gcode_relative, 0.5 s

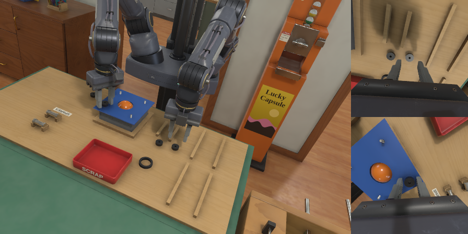R 562 -163 93, 0 0 -100, 78 -62 0, 33. L 614 110 74, 0 0 -100, 2 100 0, 40. Base. Camera 1283 116 634, -81 -3 -59, -17 97 18

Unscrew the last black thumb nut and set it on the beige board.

T1 G91 G1 X0.0 Y-0.3 Z0.2 A0.0 B0.2 C-13.7 S0.1
